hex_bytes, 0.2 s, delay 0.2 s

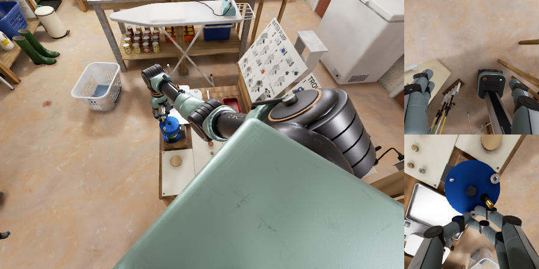R -178 705 564, 0 100 0, -79 0 -62, 0, tips 0 -8 144, 12 13 146, -12 1 143. L -597 589 -8, 0 100 0, 64 0 77, 126, tips 0 75 145, 12 -74 147, -12 -74 147. Base. Head -50 57. Camera 1674, 0 84 54, 100 0 0

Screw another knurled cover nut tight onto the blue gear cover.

8067FD8007FA8009D5FFF800800800800800800800800800800800800800800800000800800800800800800800800800800800800800800
